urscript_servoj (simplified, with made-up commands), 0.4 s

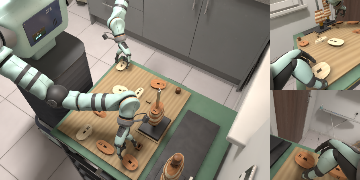R joints 58 1 -12 55 14 -127 173, 638 -177 67, 44 -9 -89, -19 -98 0, 42, tips 12 2 105, 12 77 105, 5 36 62. L joints 28 82 -67 137 10 -42 121, 334 205 34, -1 -46 -89, -100 3 0, 38, tips 13 -5 104, 13 -73 105, 5 -37 62. Torso joints 227. Base. Camera 856 -448 983, -32 48 -82, 83 55 -1
right: servoj([1.0087, 0.0093, -0.2173, 0.9586, 0.2529, -2.2089, 3.0129])
right: rq_move(121)
right: set_thumb([0.012, 0.002, 0.105])
right: set_index([0.012, 0.077, 0.105])
right: set_middle([0.005, 0.036, 0.062])
left: servoj([0.4822, 1.4394, -1.1685, 2.3955, 0.1830, -0.7381, 2.1058])
left: rq_move(135)
left: set_thumb([0.013, -0.005, 0.104])
left: set_index([0.013, -0.073, 0.105])
left: set_middle([0.005, -0.037, 0.062])
set_torso([0.227])
set_base([0.000, 0.000, 0.0000])

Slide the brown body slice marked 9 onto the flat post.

right: set_middle([0.006, 0.036, 0.062])
left: servoj([0.4701, 1.4112, -1.1701, 2.3694, 0.1654, -0.7372, 2.1014])
left: set_index([0.013, -0.074, 0.105])
